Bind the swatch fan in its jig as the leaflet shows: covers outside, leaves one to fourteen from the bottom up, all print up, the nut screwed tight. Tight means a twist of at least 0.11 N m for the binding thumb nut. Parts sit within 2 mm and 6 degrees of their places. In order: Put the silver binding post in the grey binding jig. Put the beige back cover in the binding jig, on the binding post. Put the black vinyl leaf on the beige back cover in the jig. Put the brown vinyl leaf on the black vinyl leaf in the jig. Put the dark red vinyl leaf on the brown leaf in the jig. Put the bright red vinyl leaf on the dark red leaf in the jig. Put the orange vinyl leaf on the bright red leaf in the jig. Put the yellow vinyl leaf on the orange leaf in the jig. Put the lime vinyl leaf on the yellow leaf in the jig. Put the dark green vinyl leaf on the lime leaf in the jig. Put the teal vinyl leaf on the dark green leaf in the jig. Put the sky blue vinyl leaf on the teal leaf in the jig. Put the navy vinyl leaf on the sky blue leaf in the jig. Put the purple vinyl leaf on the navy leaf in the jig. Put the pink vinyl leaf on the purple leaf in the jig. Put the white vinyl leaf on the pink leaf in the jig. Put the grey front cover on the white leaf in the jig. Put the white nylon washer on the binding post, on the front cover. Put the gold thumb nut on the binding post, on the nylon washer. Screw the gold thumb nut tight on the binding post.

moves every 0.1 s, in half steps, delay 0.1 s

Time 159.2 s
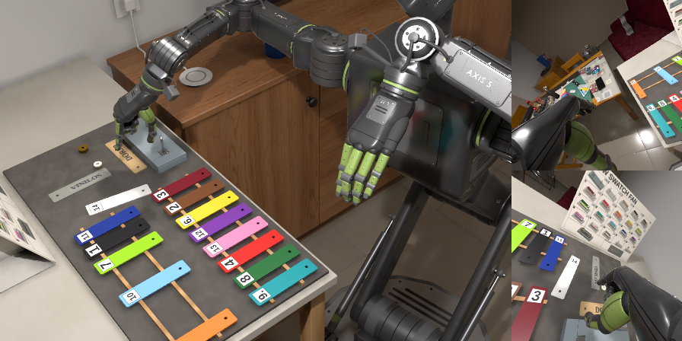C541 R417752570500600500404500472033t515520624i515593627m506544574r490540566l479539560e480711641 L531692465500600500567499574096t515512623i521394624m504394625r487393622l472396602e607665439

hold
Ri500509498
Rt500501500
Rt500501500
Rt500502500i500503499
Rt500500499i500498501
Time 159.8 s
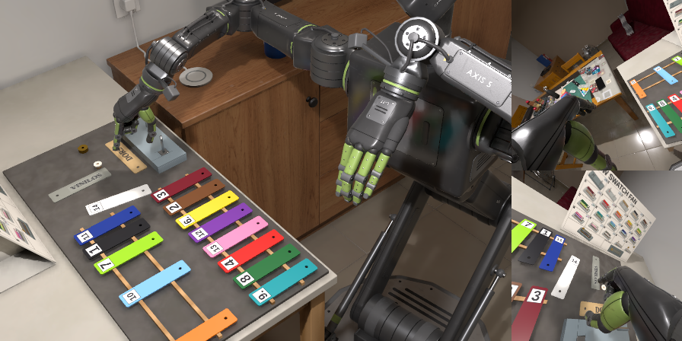C541 R417752570500600500404500472035t515522624i515600625m506544574r490540566l479539560e480711641 L531692465500600500567499574096t515512623i521394624m504394625r487393622l472396602e607665439

Rt500498500i500501500
Rt500501500i500498500
Rt500500501i500498500
Ri500498500
Ri500502499
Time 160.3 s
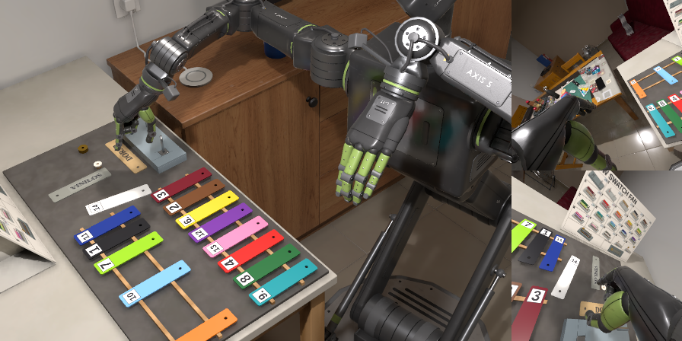C541 R417752570500600500404500472032t515522625i515594627m506544574r490540566l479539560e480711641 L531692465500600500567499574096t515512623i521394624m504394625r487393622l472396602e607665439

Rt500501500i500504498
Ri500509498
Rt500502500
Rt500503500
hold
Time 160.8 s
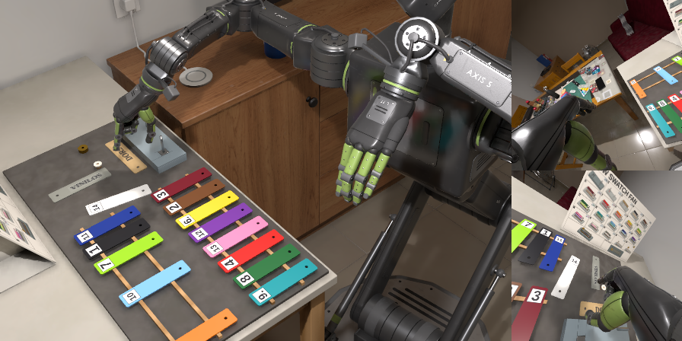C541 R417752570500600500404500472034t515523625i515600625m506544574r490540566l479539560e480711641 L531692465500600500567499574096t515512623i521394624m504394625r487393622l472396602e607665439

Rt500503500
Rt500503500
hold
Rt500502500
Rt500502500
hold
R501502498t500502500
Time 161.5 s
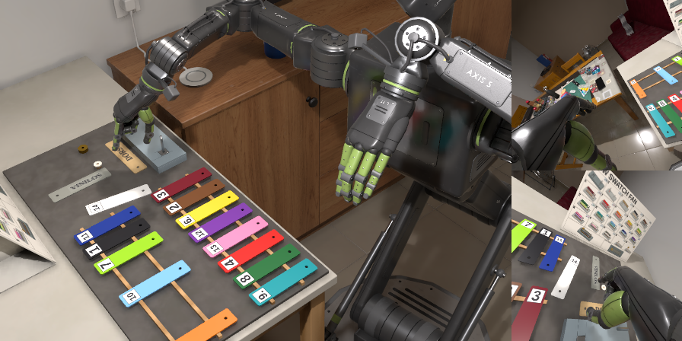C541 R417752570500600500404500472029t515528625i515601625m506544574r490540566l479539560e480711641 L531692465500600500567499574096t515512623i521394624m504394625r487393622l472396602e607665439

R502510500t500502500
R502524500t500502500e505506503
R504536499t500502500e507508502
R504542499500498502500t500502500
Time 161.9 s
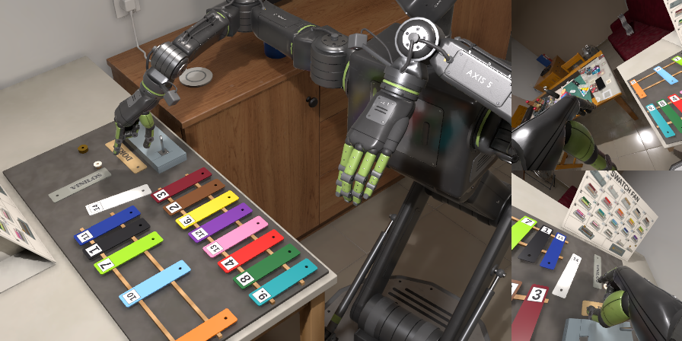C541 R417757570500600500404501472027t515531625i515601625m506544574r490540566l479539560e481712642 L531692465501600500567499574096t515512623i521394624m504394625r487393622l472396602e607665439

R502542500
R502536501
R502522500t501500499i500497501r500500499
R504510499498500500500t500498500i499500500r500501500
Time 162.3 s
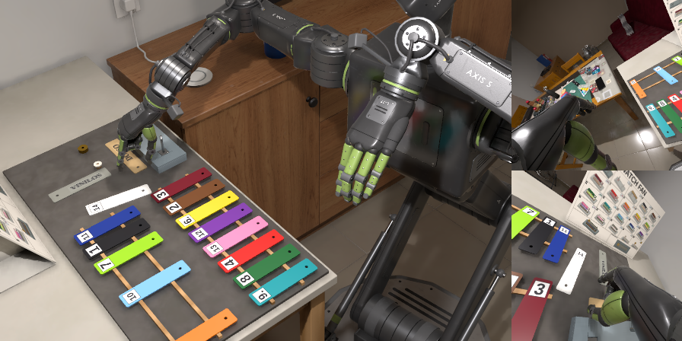C541 R417765570500600500404500472025t515532624i515601625m506544574r490540566l479539560e481711642 L531692465500600500567499574096t515512623i521394624m504394625r487393622l472396602e607665439

Rt500501500i500497500r500501500
R502498500t500500501r500500501
Rt500501500i500497500
Rt500502500i500496500
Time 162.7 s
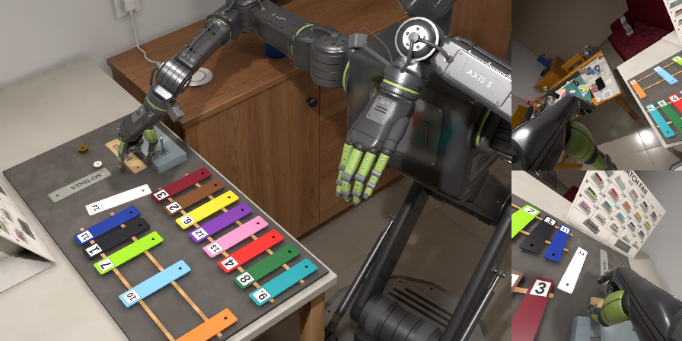C541 R417765570500600500404500472023t515532625i515597626m506544574r490540566l479539560e481711642 L531692465500600500567499574096t515512623i521394624m504394625r487393622l472396602e607665439

Rt500503500i500496500
Ri500496500r500500499
Rt500503500i500496500
Rt500503500i500496500
Rt500504500i500496500
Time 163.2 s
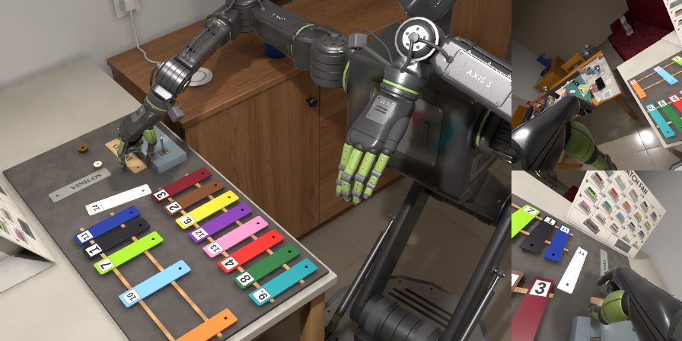C541 R417765570500600500404500472017t515535625i515591626m506544574r490540566l479539560e481711642 L531692465500600500567499574096t515512623i521394624m504394625r487393622l472396602e607665439

Ri500496500
Rt500504500i500496500
Rt500504500i500496500
Rt500504500i500496500
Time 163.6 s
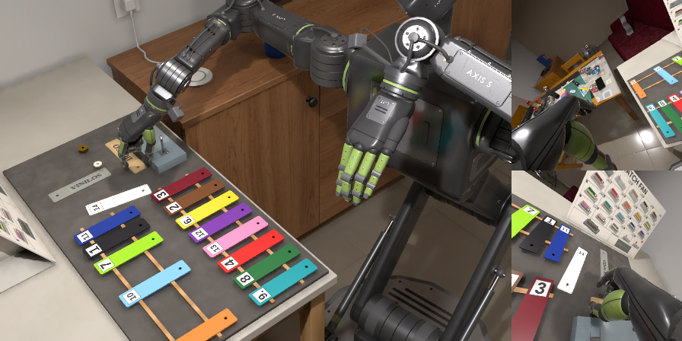C541 R417765570500600500404500472010t515540625i515586626m506544574r490540566l479539560e481711642 L531692465500600500567499574096t515512623i521394624m504394625r487393622l472396602e607665439

Ri500496500
Ri500496500
Ri500496500
Ri500496500
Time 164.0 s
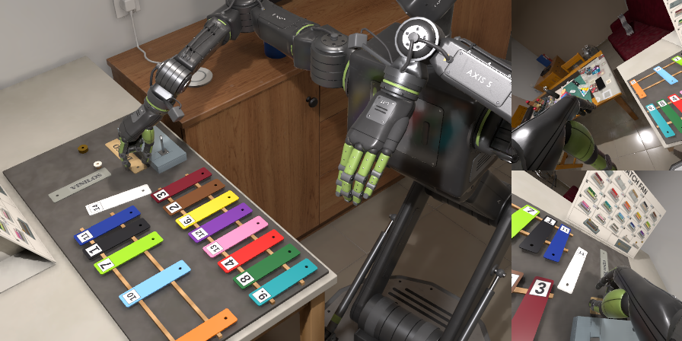C541 R417765570500600500404500472005t516543625i515581626m506544574r490540566l479539560e481711642 L531692465500600500567499574096t515512623i521394624m504394625r487393622l472396602e607665439

Ri500495500
Ri500495500
Rt500499500i500494500
Ri500494500
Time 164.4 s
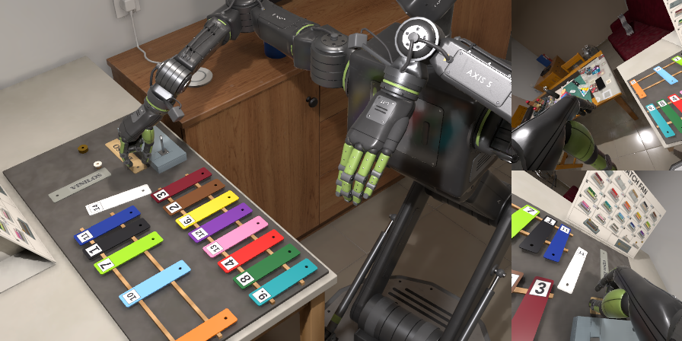C541 R417765570500600500404500472002t516543625i515576626m506544574r490540566l479539560e481711642 L531692465500600500567499574096t515512623i521394624m504394625r487393622l472396602e607665439

Ri500494500
Ri500494500
Ri500494500
Ri500494500
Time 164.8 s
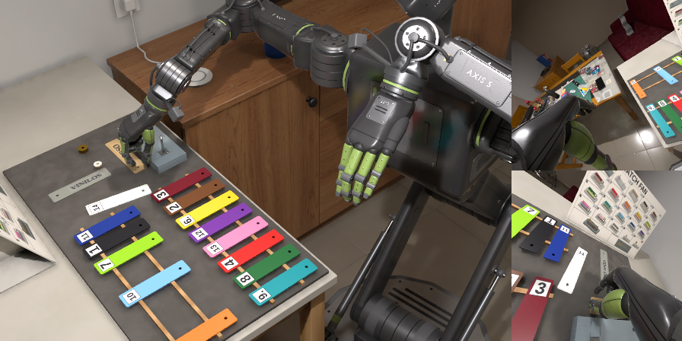C541 R417765570500600500404500472000t516542625i515569626m506543574r490540566l479539560e481711642 L531692465500600500567499574096t515512623i521394624m504394625r487393622l472396602e607665439

Ri500494500
Rt499500500i500494500
Ri500493500
Ri501493500
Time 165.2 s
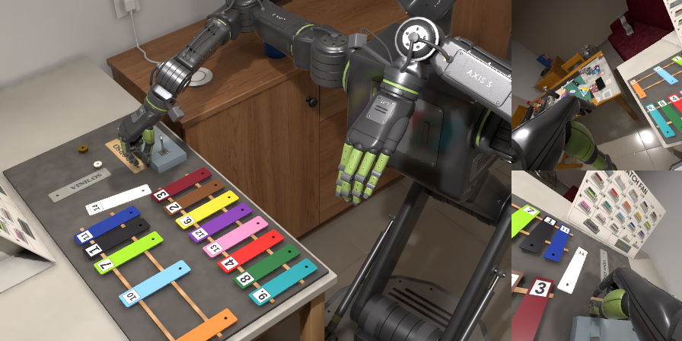C541 R417765570500600500404500472000t515542625i516561626m506543574r490540566l479539560e481711642 L531692465500600500567499574096t515512623i521394624m504394625r487393622l472396602e607665439

Ri501493500
Ri501493499
R502500500500496500500t501504498i501495498
R500504498500490500500t501515494i502486494m500500498r500500498l500500498
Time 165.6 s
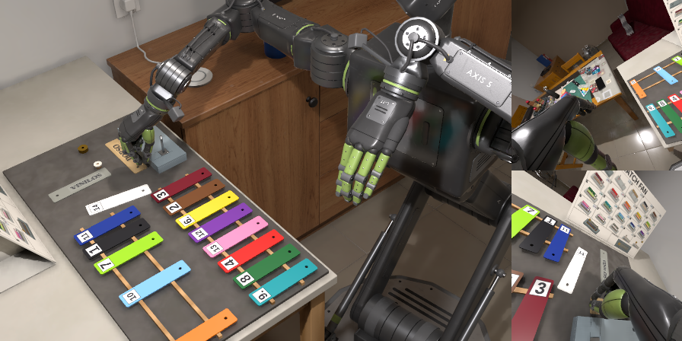C541 R417765570500600500404500472000t515541625i516555626m506543574r490540566l479539560e481711642 L531692465500600500567499574096t515512623i521394624m504394625r487393622l472396602e607665439

R500508498502482500500t503527488i504476488m500500497r500500497
R500512498502476500500t504534482i506469482m500500497r500500497l500500497
R499514496500472500500t505533483m500500497r500500497
R499514496500472500500t506531483i506469482m500500497r500500497l501500498
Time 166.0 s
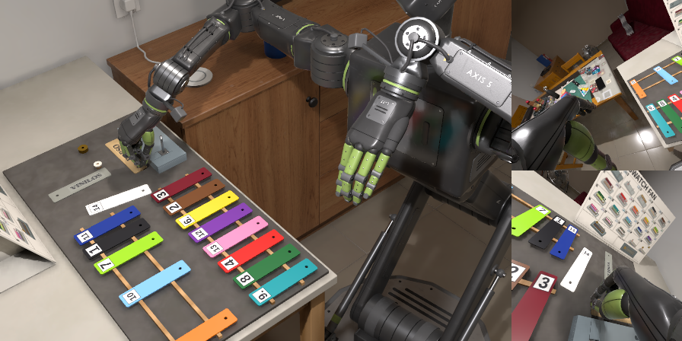C541 R416768570500600500410500457000t513546623i517553625m506544571r490540563l479540557e482711642 L531692465500600500567499574096t515512623i521394624m504394625r487393622l472396602e607665439

R500510498500478500500m500500497r500500497l501501498
R500506498500484500500t507530484m500500497r500500497l501501498
Rm500500497r500500497l500500498
Rm500500497l500500498
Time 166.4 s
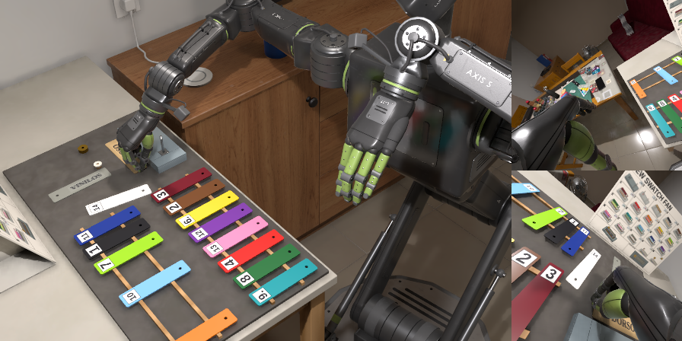C541 R416770569500600500417500444000t511546623i517553625m506544568r490540560l479540554e482711642 L531692465500600500567499574096t515512623i521394624m504394625r487393622l472396602e607665439

Rm500500497r500501498l500500498
Rm500500497l500501498
Rm500501498r499501499
Rm500501498r499501499l500501499
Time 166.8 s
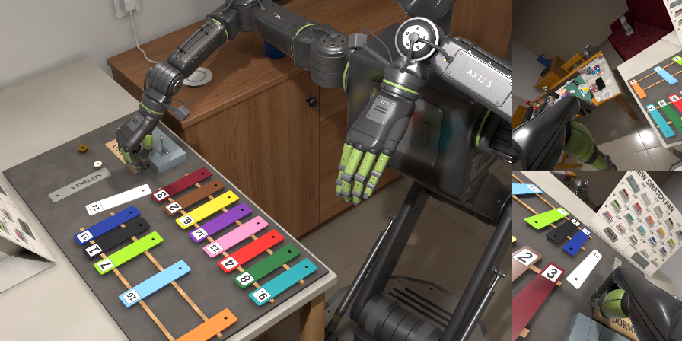C541 R416770569500600500417500444000t511546623i517552625m506544564r490541557l479541552e482711642 L531692465500600500567499574096t515512623i521394624m504394625r487393622l472396602e607665439

Rl500501499
Rr500501499
Rr500501499
Rr500502499
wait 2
R502502500
R504506501
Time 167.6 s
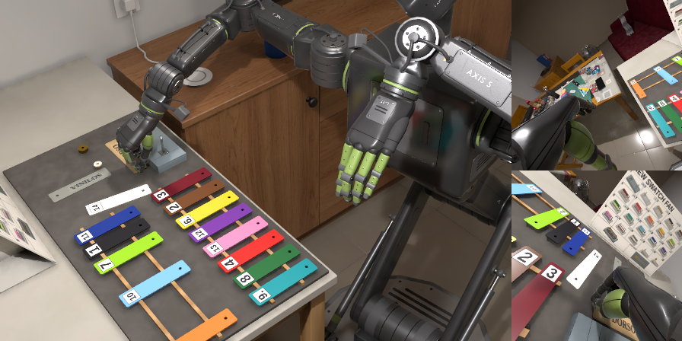C541 R416771569500600500417500444000t511546623i517552625m506545563r490543556l478542551e482711642 L531692465500600500567499574096t515512623i521394624m504394625r487393622l472396602e607665439

R504508501
R504510501500498500500
R504510501
R504506501
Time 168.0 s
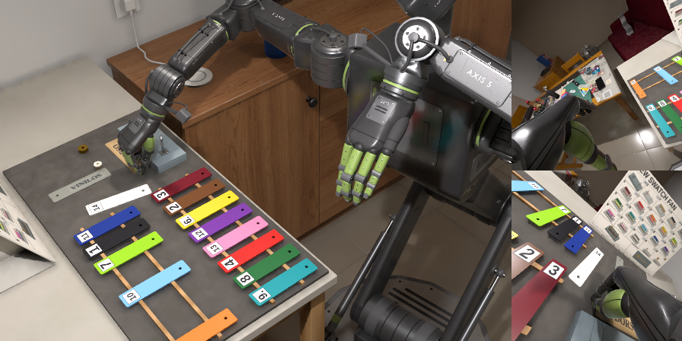C541 R416773570500600500417500444000t511546623i517552625m506545563r490543556l478542551e482710642 L531692465500600500567499574096t515512623i521394624m504394625r487393622l472396602e607665439

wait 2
R502502501
R501500504
R498500509
R493500512
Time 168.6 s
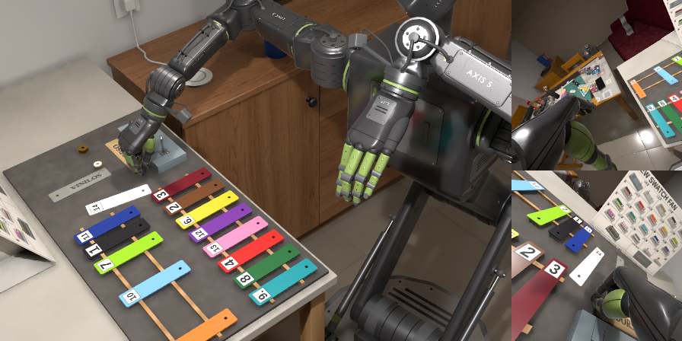C541 R416773570500600500418500443000t511546623i517552625m506545563r490543556l478542551e482710643 L531692465500600500567499574096t515512623i521394624m504394625r487393622l472396602e607665439

R489500515
R490500517
R490500517
R488500517
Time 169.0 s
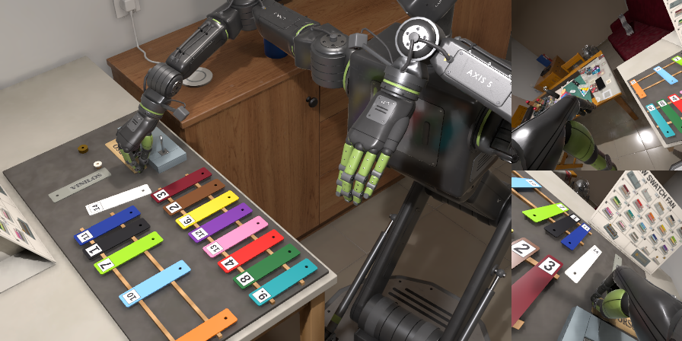C541 R414773573500600500418500443000t511547623i517552625m506545563r490543556l478542551e483710643 L531692465500600500567499574096t515512623i521394624m504394625r487393622l472396602e607665439

R488502517e503506503
R488500517500500500500e503506503
R488502519e502502501
R488502517e502498500
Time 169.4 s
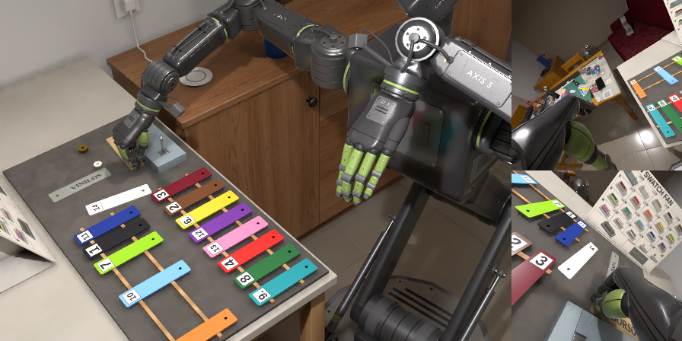C541 R411773577500600500417500444000t510547623i517552625m506545563r490543556l478542551e483711644 L532692465500600500567499575096t515512623i521394624m504394625r487393622l472396602e607665439

R488502517e500500500
R489502515e500502500
R493502512
R496502509
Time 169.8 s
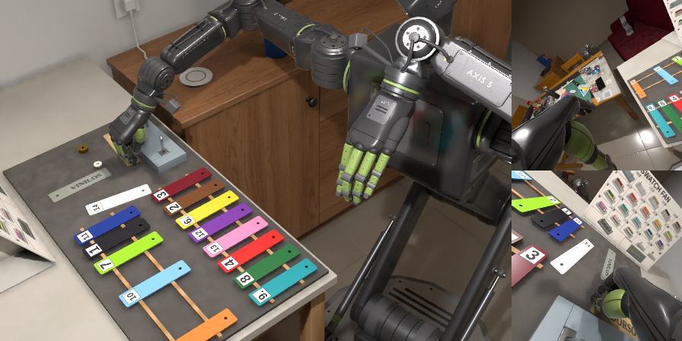C541 R409773579500600500417500444000t510547623i517552625m506545563r490543556l478542551e483711644 L532692465500600500567499574096t515512623i521394624m504394625r487393622l472396602e607665439

hold
R499502502
hold
hold
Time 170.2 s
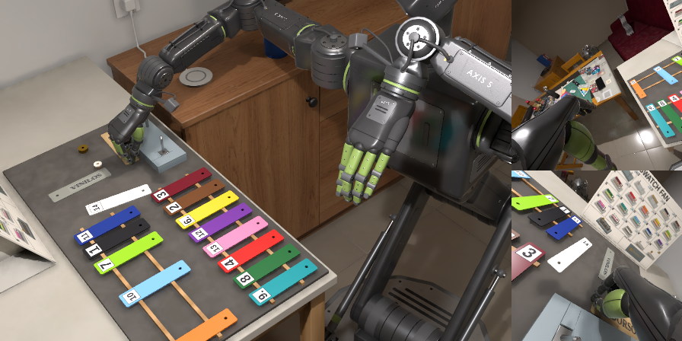C541 R408773580500600500417500444000t509548622i517552625m506545562r490543556l478542551e484711644 L532692465500600500567499574096t515512623i521394624m504394625r487393622l472396602e607665439

R499502504
R500500506
R498496507t510522488i503484490
R498494507
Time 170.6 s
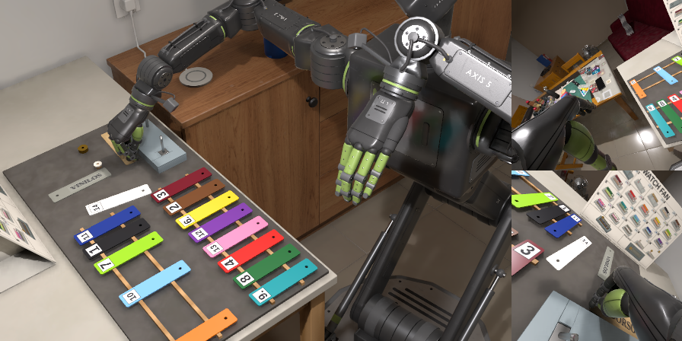C541 R408773582500600500417500444000t509554620i519539619m506546562r490543556l478542551e484711644 L531692465501600500567499574096t515512623i521394624m504394625r487393622l472396602e607665439

R498484507
R495472505
R489456505
R485444506
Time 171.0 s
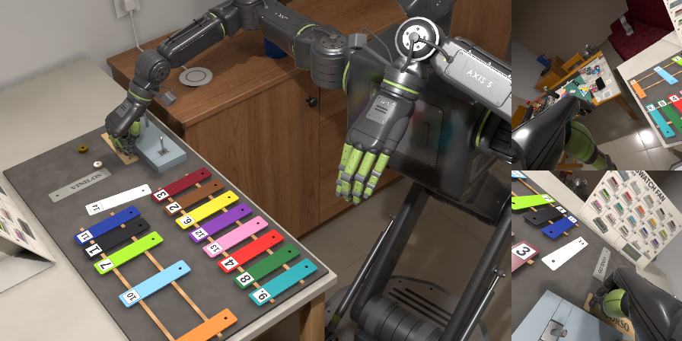C541 R406768583500600500417500444000t509554620i519539620m506546562r490543556l478542551e484711644 L531692465500600500567499574096t515512623i521394624m504394625r487393622l472396602e607666439

R483438506
R483440506
R485454506
R493470504
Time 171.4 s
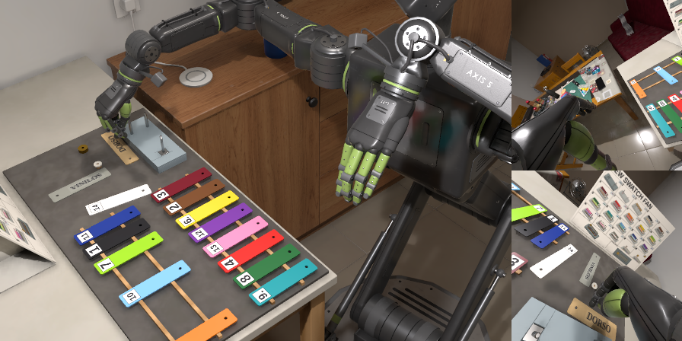C541 R402756585500600500418500443000t509554620i519539620m506546562r490543556l478542551e483711643 L531692465500600500567499574096t515512623i521394624m504394625r487393622l472396602e607666439

R498484500
hold
R502498500
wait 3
Rt508516492i502488493
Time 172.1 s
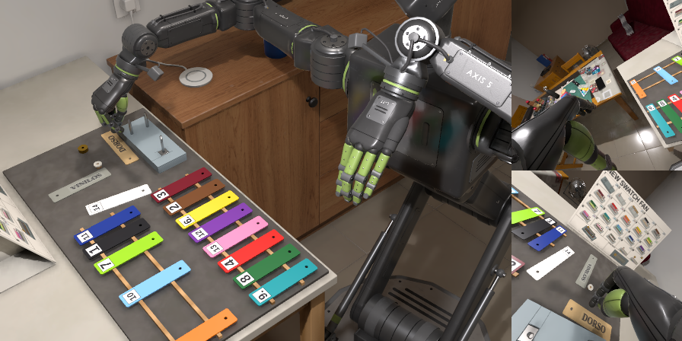C541 R402755585500600500418500443000t509554620i519540620m506546562r490543556l478542551e483711643 L531692465500600500567499574096t515512623i521394624m504394625r487393622l472396602e607666439

Rt507503499i499506503m500499502
Rt500473507i496533509m500498504r500499502l500499501
Rt503449506i496552506m500498508r500498505
Rt500443504i497555503m500499507r500496507l501498504
Rt506462499i499537496m500500504r500498507l501498507
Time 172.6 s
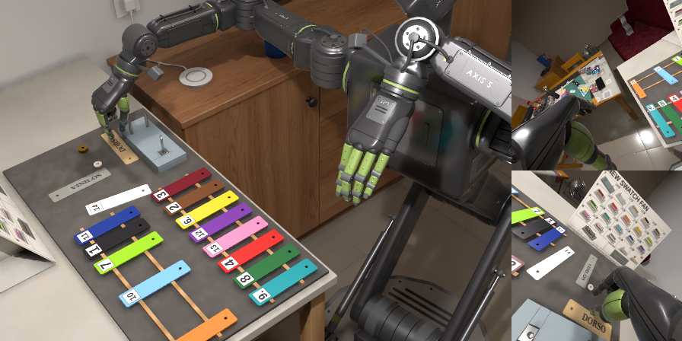C541 R402755585500600500418500443038t510512627i515587628m506544569r490541560l478541552e483711643 L531692465500600500567499574096t515512623i521394624m504394625r487393622l472396602e607666439

Rt505476496i500519496m500500505
Rr500501503
Rr500500502l500500502
hold
